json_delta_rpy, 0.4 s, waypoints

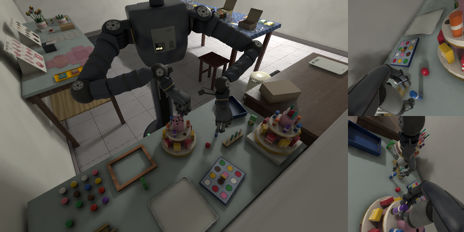R 422 -33 182, 13 -11 -99, 61 79 -1, 9, tips 15 35 125, 23 60 125, 6 58 126, -10 43 56, -22 41 51. L 506 137 80, 0 0 -100, -95 31 0, 27, tips 15 -26 125, 24 -68 125, 6 -68 125, -10 -40 66, -21 -39 59. Base. Camera 936 -235 740, -66 21 -73, 35 94 -5

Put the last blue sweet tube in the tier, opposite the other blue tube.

{"right": {"position": {"x": 0.3, "y": -0.8, "z": -4.0}, "rotation": {"roll": 0.1, "pitch": -1.1, "yaw": 0.5}, "grip": 0.00, "thumb": {"thumb_x": 0.3, "thumb_y": 10.6, "thumb_z": -3.2}, "index": {"index_x": -0.9, "index_y": -5.0, "index_z": -1.5}, "middle": {"middle_x": -0.2, "middle_y": -5.3, "middle_z": -2.3}, "ring": {"ring_x": -0.3, "ring_y": -0.6, "ring_z": 0.1}, "little": {"little_x": 0.8, "little_y": -0.9, "little_z": 0.8}}, "left": {"position": {"x": 0.2, "y": 0.1, "z": -7.3}, "thumb": {"thumb_x": 0.1, "thumb_y": 0.2, "thumb_z": 0.0}, "index": {"index_x": 0.0, "index_y": -0.1, "index_z": 0.0}, "middle": {"middle_x": -0.1, "middle_y": 0.5, "middle_z": 0.0}, "ring": {"ring_x": -0.1, "ring_y": 0.1, "ring_z": 0.0}, "little": {"little_x": -0.4, "little_y": 0.0, "little_z": -0.7}}}
